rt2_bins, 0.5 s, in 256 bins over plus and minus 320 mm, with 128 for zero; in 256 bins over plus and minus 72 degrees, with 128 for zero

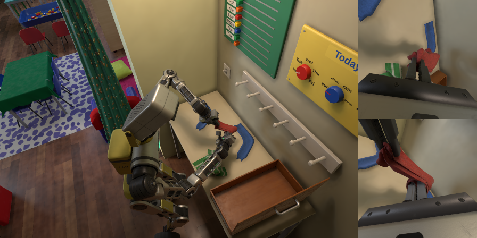R 494 234 139, 36 89 -28, 77 -12 63, 4. L 426 270 182, 50 4 -87, 85 -20 48, 8. Base. Camera 288 -614 1284, -7 66 -75, 99 -4 -12

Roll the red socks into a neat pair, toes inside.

0 128 128 128 145 177 117 252 132 126 122 128 128 128 235 128 128 128
